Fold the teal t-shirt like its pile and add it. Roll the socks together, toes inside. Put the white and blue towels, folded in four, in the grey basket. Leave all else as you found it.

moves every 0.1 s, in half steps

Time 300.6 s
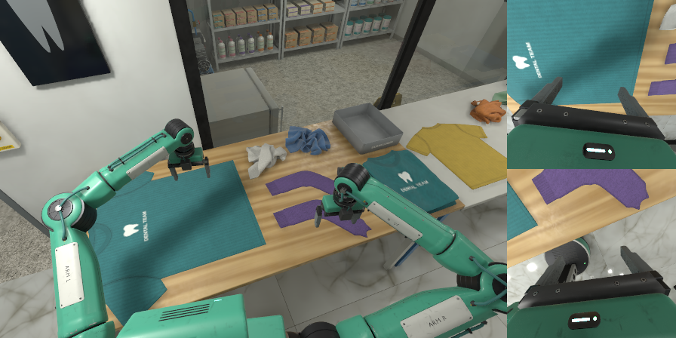C549 R563694361500600501600500509110e629659298 L438693411499600500600501510110e375651344

R498498498 L498498498
E491499
E467496
E434492
E401488
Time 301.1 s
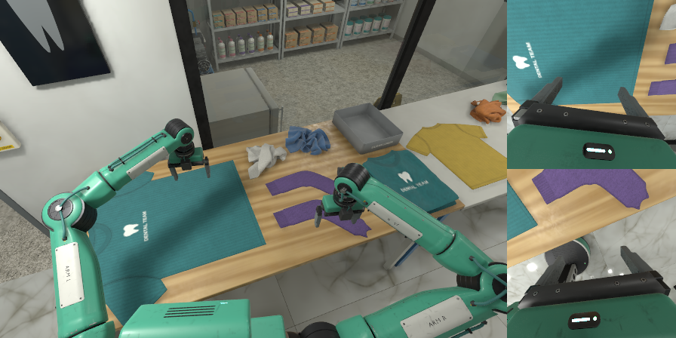C549 R563694361500600500600500509110e629659298 L438693411499600500600501510110e376651344

E378485
E368483
E374484
E394487
E427491
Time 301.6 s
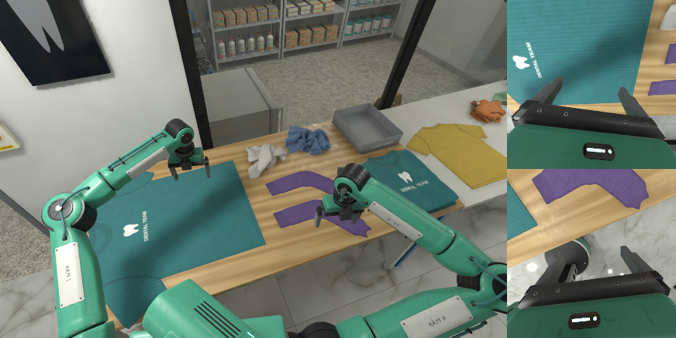C549 R563694361500600500600500509110e629659298 L438693411499600500600501510110e376651344

hold
hold
hold
hold
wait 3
E507500
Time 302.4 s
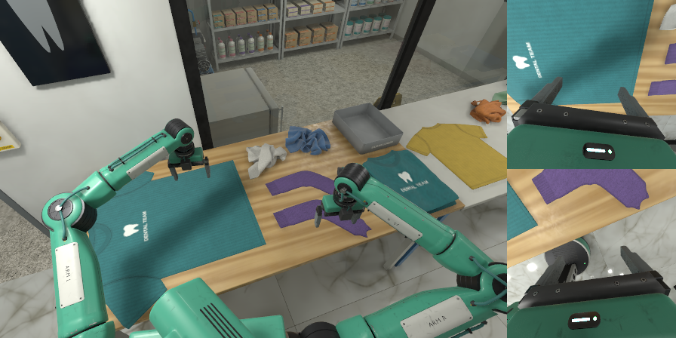C549 R563694361500600500600500509110e629659298 L438693411499600500600501510110e376651344

E528501
E560503
E594504
E622506
E638506
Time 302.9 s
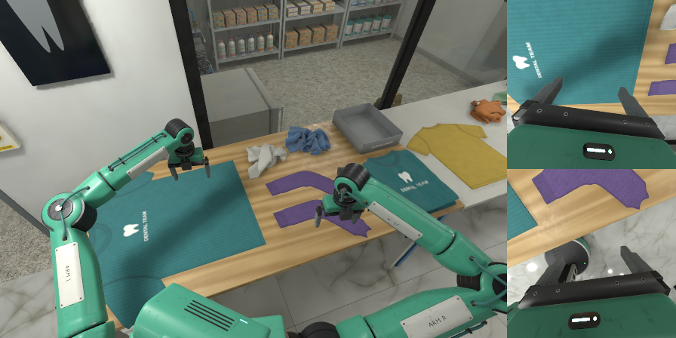C549 R563694361500600500600500509110e629659298 L438693411499600500600501510110e376651344

E641506
E631506
E609505
E575504
hold
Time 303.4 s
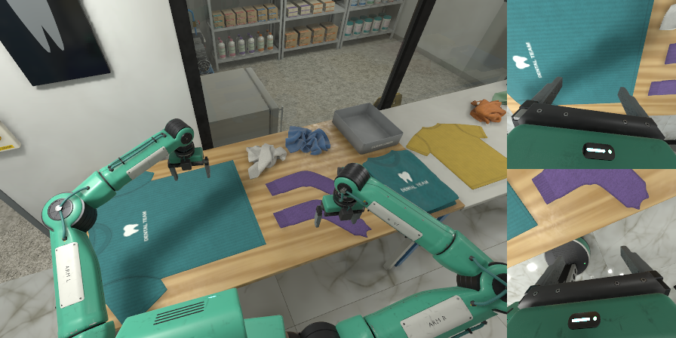C549 R563694361500600500600500509110e629659298 L438693411499600500600501510110e376651344

hold
hold
hold
hold
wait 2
B502502504
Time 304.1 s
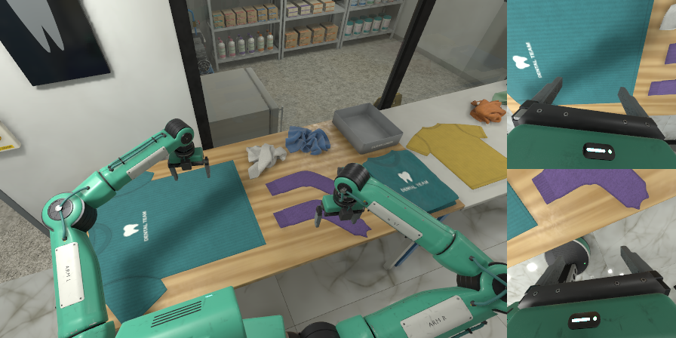C549 R563694361500600500600500509110e629659298 L438693411499600500600501510110e376651344

B509509517
B519518534
B527526549
B531530556
B530529555
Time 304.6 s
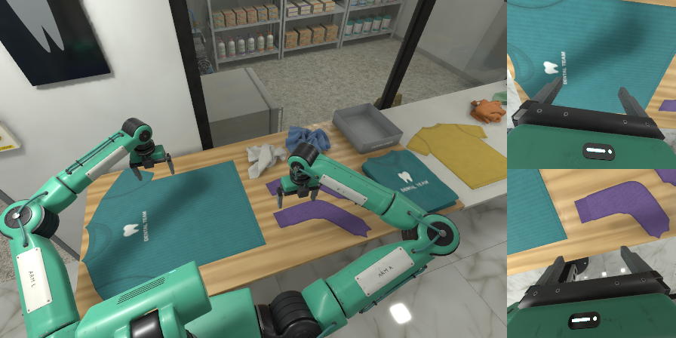C549 R534695382500600500597500523110e608658328 L403694415499600500597501523110e351652338

B524524545
B515515529
hold
hold
hold
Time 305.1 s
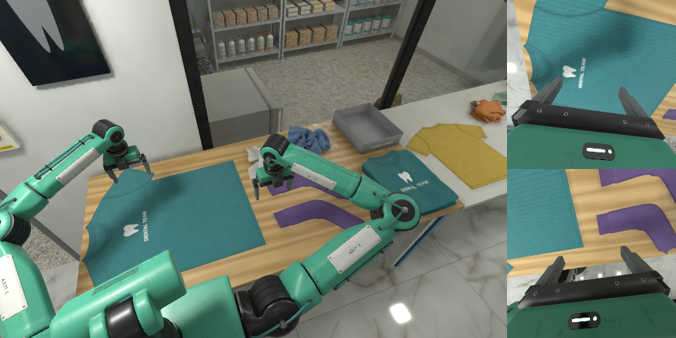C549 R514694392500600501595500531110e593659345 L382693412499600500595501532110e335651333

hold
hold
hold
hold
hold
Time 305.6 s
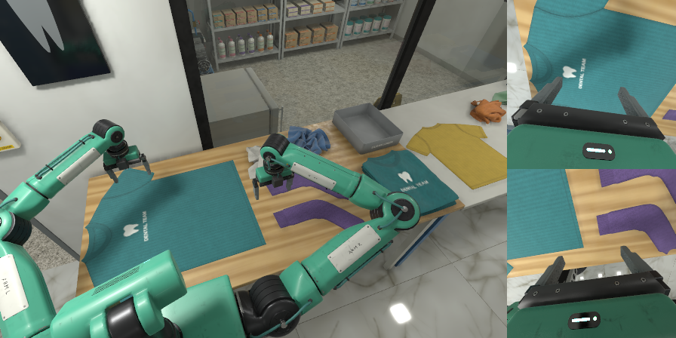C549 R514694392500600500595500531110e593659346 L381693413499600500595501532110e336651333

R499496497 L499496497
R497488498e498488503 L497490498e502494504
R497476498e498474503 L497478498e502480504
R499464497e498462503 L498464496e502466504
R500454496e498454503 L500454496e503458502
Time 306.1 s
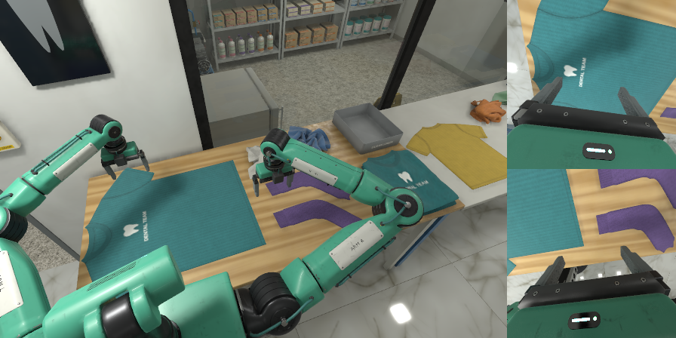C549 R514690392500600500595500531110e593654346 L381689413499600500595501532110e336647333

R499444497e496450502 L500444496e505454503
R499446497e495452504 L499446497e507458504
R499452497e496456502 L498454499e505462503
R498460496e498460503 L499462497e502464504
R498458496e498456503 L498458496e502462504
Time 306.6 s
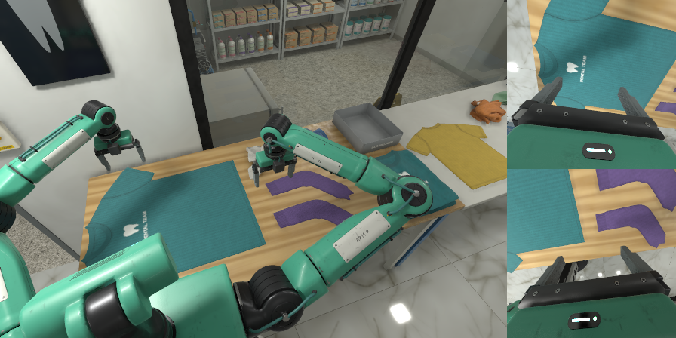C549 R514676392500600500595500531110e592642346 L381674413499600500595501532110e336635333

R499456497e498454503 L498454496e503460502
R499456497e498456503 L498456496e503460502
R498458496e498458503 L499460497e504462505
R499458497e498456503 L499460497e504462505
R499456497e498454503 L499456497e502460504
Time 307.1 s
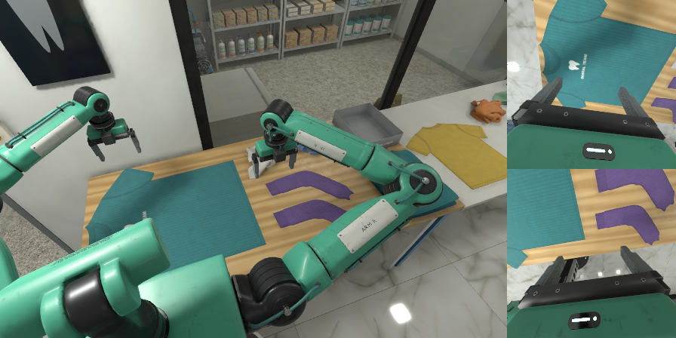C549 R514664392500600500595500531110e592630346 L381663413499600500595501532110e336623333

R499462497e498456503 L498460496e502460504
R498474496e498464503 L498472496e501470503
R498486496 Le502486504
hold
L499498497
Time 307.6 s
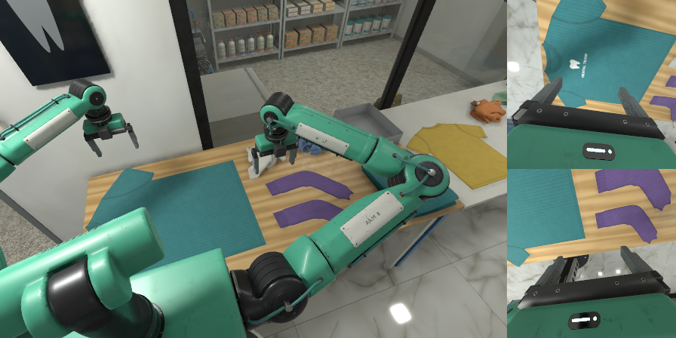C549 R514660392500600500595500531110e593624346 L381659413499600500595501532110e336617333

hold
hold
hold
E488506
E468518
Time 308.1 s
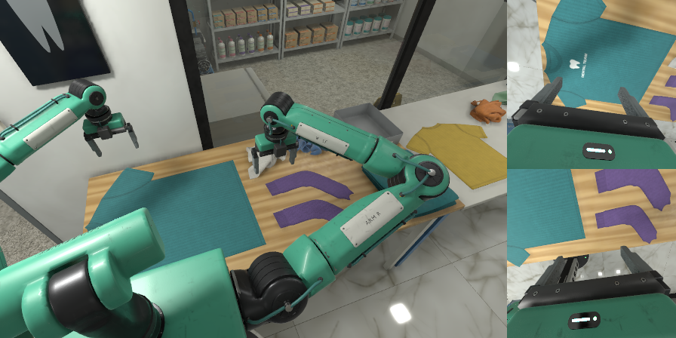C549 R514660392500600500595500531110e593624346 L381658413499600500595501532110e336616333

E451527
E451527
hold
hold
hold
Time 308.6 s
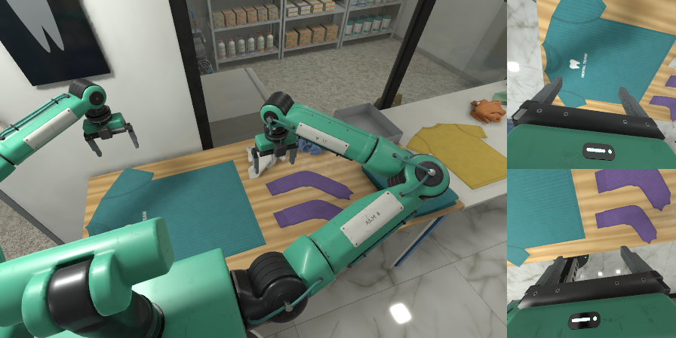C549 R514660392500600500595500531110e593624346 L381658413499600500595501532110e336616333

hold
hold
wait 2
R493500508500504500500 L491502497500504500500
R485502518500510500496 L482504496500510500496
R477504530500516500500 L474510495500516500500
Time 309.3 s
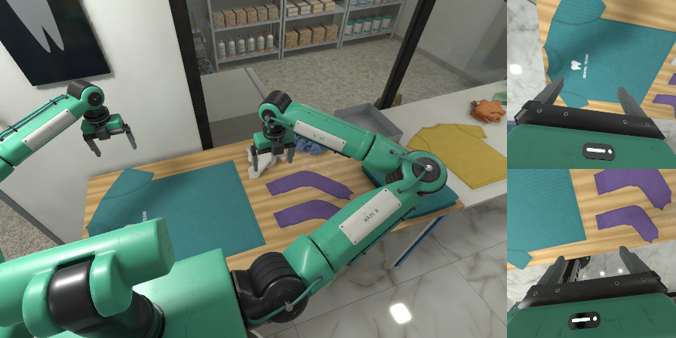C549 R513660395500600500596500528106e591622347 L380659413499600500596501529105e335617332

R472508539500520500496 L470516496500520500496
R467512548501526498500 L461520495501526498500
R463518555501530498496e454464542 L458524494501530498496
R461522554502530501500e453466539 L456530494500530500500
R463524553502530501497e456484542 L456532494500530500497
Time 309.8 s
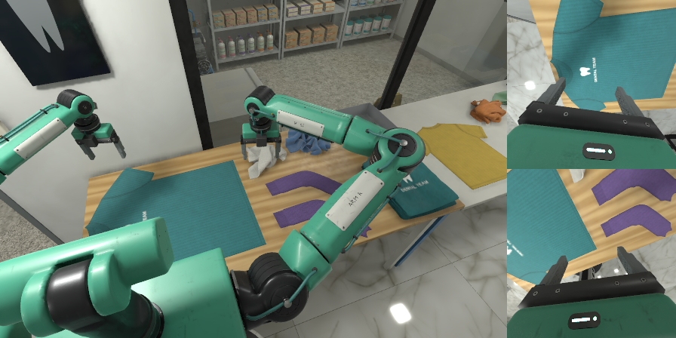C549 R502665410500600500600500501095e581614357 L368667412499600500600501501094e328622329

R466528552502532501500 L460534495500530500500
R468532552502532501496 L459536497502530501496
R468534551500530500500 L461538497502532501500
R469536549500530500496e458514545 L460540495500532500496
R468540546502530501500e458520543 L461544495500530500500
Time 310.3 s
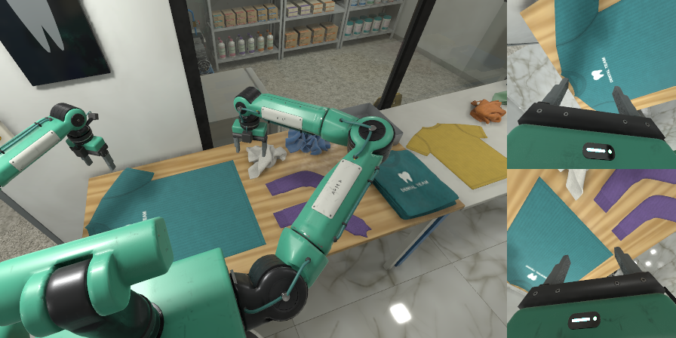C549 R494674424500600499597500474087e570614368 L359676412499600500597501474086e322629326

R470544545502530501496 L463546496500530500496e487524494
R473544544502530501500 L466546495500530500500e489522494
R473546542502532501496 L465546497500530500497
R475548538500532500500 L465552497500532500500
R476550539500530500497 L467552497500532500496
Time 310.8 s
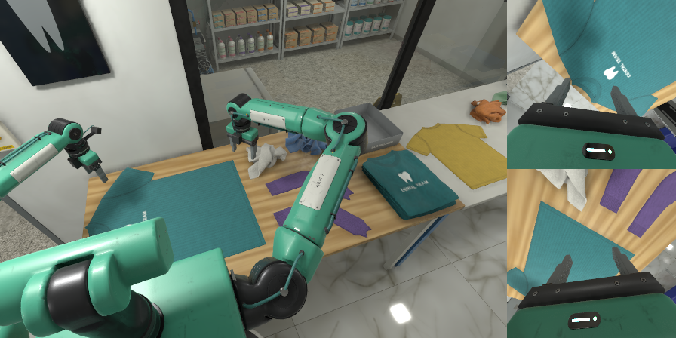C549 R486689437500600499583499445076e558617377 L348692412500600499583500445075e318636324

R476552539503530499500 L467554497502530501500
R480554535503530499496 L468554495503530499496
R480554533502530501500 L470554496500530500500e496528499
R481556532502530501496 L472556497500530500496e499524502
R483556530500530500500 L473556499500530500500
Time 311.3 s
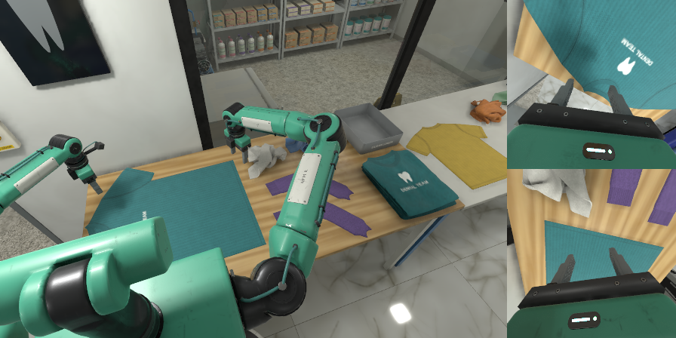C549 R481703447500600500566500425068e548623385 L340706412500600500566500425067e316643322

R483558530500530500497 L471558499500530500497
R484558528502530501500 L473558497502530501500
R487560527502528501500e465552522 L473560497502528501500
R487564525502522501500e465560522 L475562498500520500500
R490574524500516500497e457556521 L475568498500516500497
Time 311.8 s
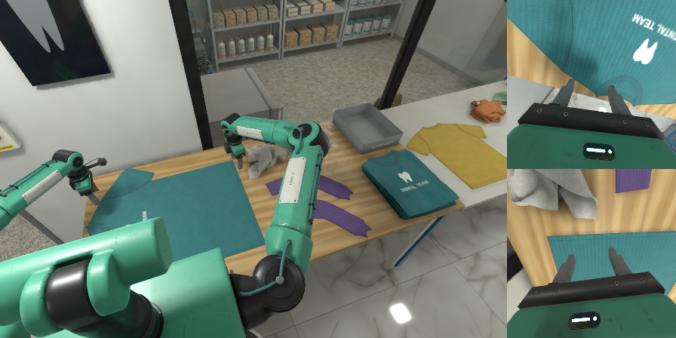C549 R476723456500600499543499410062e538635391 L332725412500600500543500410061e315653321

R489580521500512500500 L477574499500514500500
R490584518502512501500 L477578499502512501500
R493576515503512499500 L484572499502512501500e515536511
R496564511503510499500 L488560498500510500500
R497550508502508501500 L490544499500508500500
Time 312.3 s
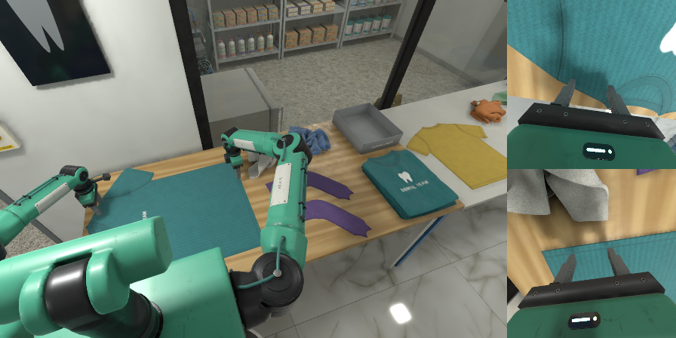C549 R474744460500600500533499406062e528648394 L327744412500600499533499405061e317662323

R499536504500506500497 L492530497502504501497
R499516502500502500497 L497514497502502501500
R498502499502500501500 L499502497
hold
hold
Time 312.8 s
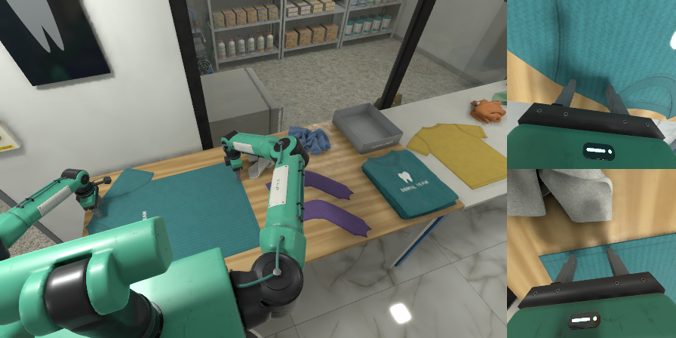C549 R474747461500600500531500405059e526651395 L326747412500600500531500405058e318665323

hold
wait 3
R501494496 L501496496
hold
R501496496 L501496496
hold
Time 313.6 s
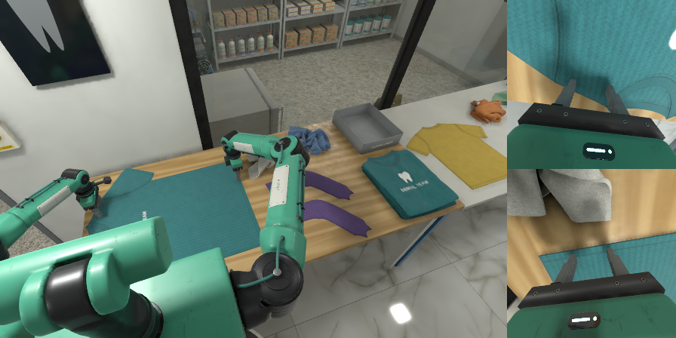C549 R474747461500600500531500405059e527651395 L326747412500600500531500405058e318665323

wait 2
R501500498 L499500497
R501504498 L499502497
R499506497 L501504498
R499504497 L503506499
R501504496 L501506498
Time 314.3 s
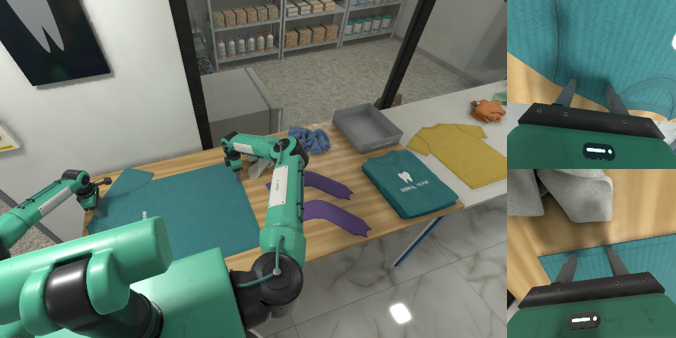C549 R473748461500600500531500405059e526652395 L326749412500600500531500405058e318665323

R501504496 L501504496
R501504498 L501504496
R501504498 L501504498
R501504498 L501504498
R501504498 L501506498
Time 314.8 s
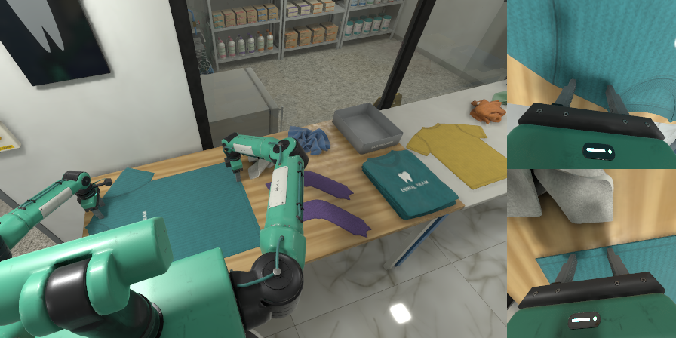C549 R474750461500600500531500405059e526653395 L326750412500600500531500405058e318666323

R501506498
hold
hold
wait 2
R501504498500500500496 L501506498500500500496
hold
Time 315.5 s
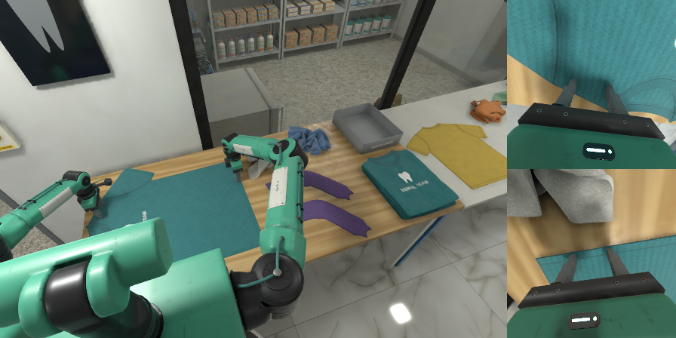C549 R474750461500600500531500405059e526653395 L326750412500600500531500405057e319666323

L501504496
hold
R501506496498500499494 L501504498500500500494
R501504496
L501506498
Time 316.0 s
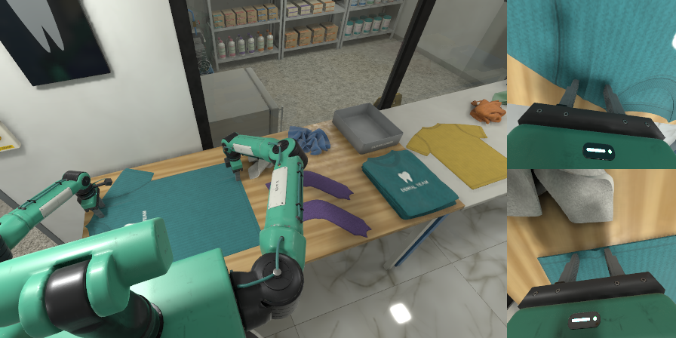C549 R473750461500600500531500405050e525653395 L326750412500600500531500405049e319666323

hold
R501504496500500500495 L501504498500500500495
hold
R501506498
hold
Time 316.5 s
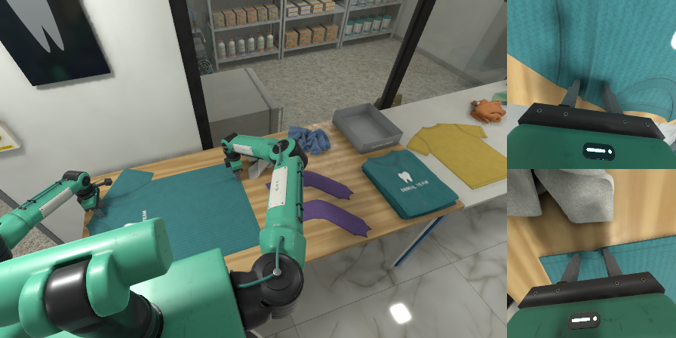C549 R473750461500600500531500405045e525653395 L326750412500600500531500405044e319666323

R501504496500500500495 L501506498500500500495
hold
L501504496
hold
R501506496498500499495 L501506498500500500495
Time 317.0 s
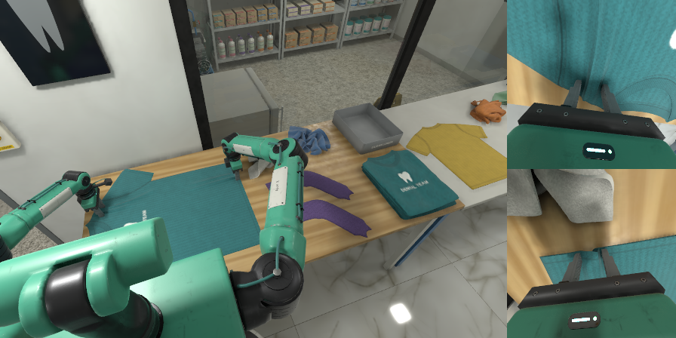C549 R473750461500600500531500405035e526653395 L326750412500600500531500405034e319666323

hold
L501504498
R503504499
R503504499500500500494 L501504498500500500494
R501506496
L501506496
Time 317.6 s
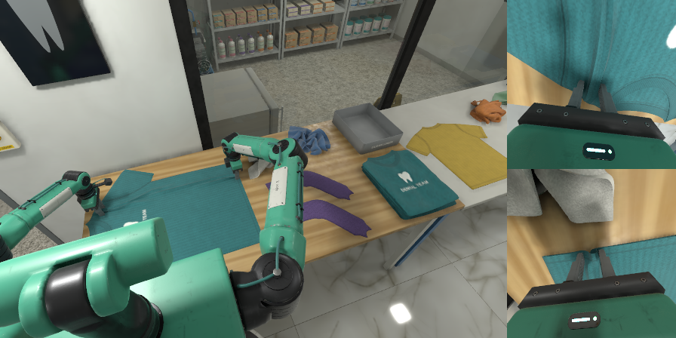C549 R473750461500600500531500405029e526653395 L326750412500600500531500405029e319666323

hold
R501504496500500500495 L501504498499500502495
hold
R503506499 L501506498
hold
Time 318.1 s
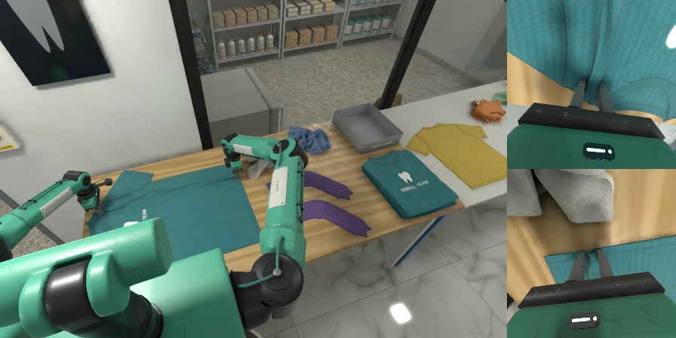C549 R473750461500600500531500405025e526653395 L326750412499600500531500405024e319666323

R501504496498500499495 L499504497500500500495
hold
R501506498 L501506498
hold
R503504497500500500495 L501506498500500500494
hold
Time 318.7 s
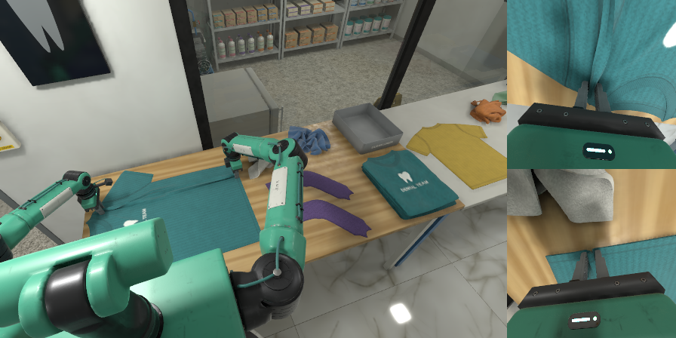C549 R473750461500600500531500405015e525653395 L326750412500600500531500405014e319666323

R503506499 L501504496
hold
R501506496500500500495 L499506497500500500496
hold
R503504497
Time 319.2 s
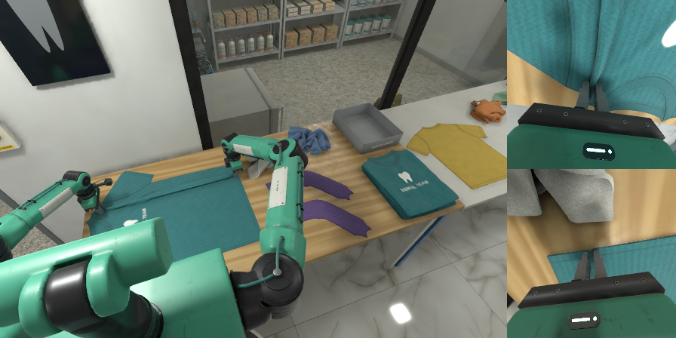C549 R473750461500600500531500405010e526653395 L326750412500600500531500405010e319667323

hold
R501506498500500500497 L501504498498500499497
L501504498500500500497
L501506498
hold
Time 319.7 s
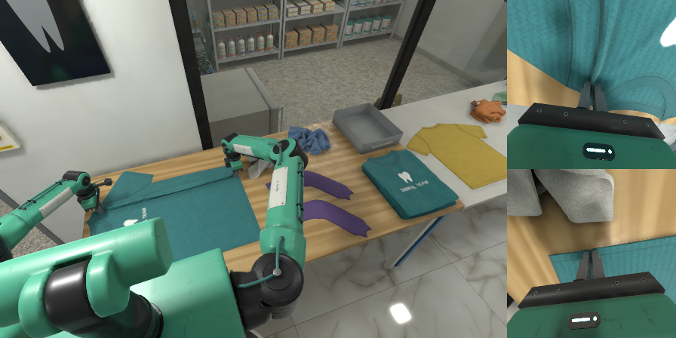C549 R473750461500600500531500405006e526653395 L326750412500600500531500405006e319667323

L501506498498500499495
hold
hold
L501504498
R503504497
L501506498
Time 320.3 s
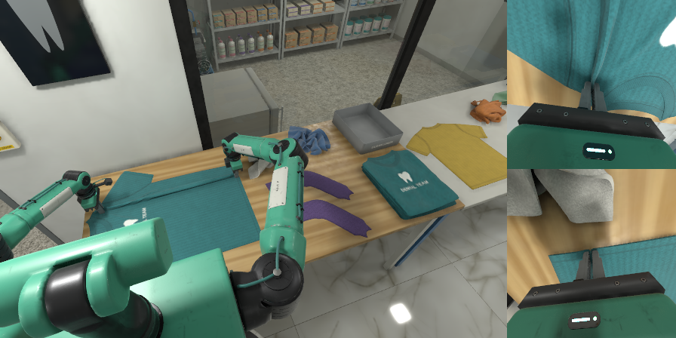C549 R473750461500600500531500405006e526653395 L326750412500600500531500405004e319667323

hold
R501506498
hold
L499504497
hold
L501506498
hold
R503504497
hold
R501506498
hold
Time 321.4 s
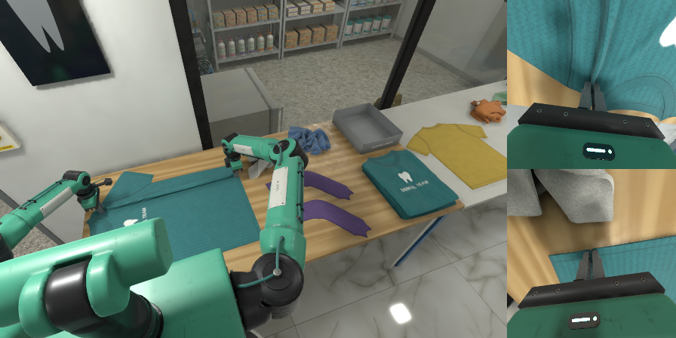C549 R473750461500600500531500405006e526653395 L326750412500600500531500405004e319667323

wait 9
R501504498
hold
hold
hold
L501504498
R501506498
hold
L501506498
R501504496
hold
R501506498
hold
hold
